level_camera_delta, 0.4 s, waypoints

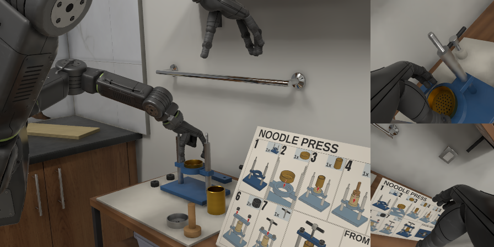R 81 54 843, 0 100 0, 95 0 30, 81, tips 13 -10 103, 18 89 104, 3 90 105, -11 90 102, -24 88 86. L 9 389 1272, 3 100 -6, -89 0 -46, 57, tips 13 -2 104, 20 -72 106, 5 -73 106, -9 -36 47, -18 -35 43. Base. Camera 515, -1 22 98, 100 4 0

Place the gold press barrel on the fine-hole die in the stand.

R500500500 L537432442505504502514t500505500i500492500m500491500r500503504l500502504 B500500500
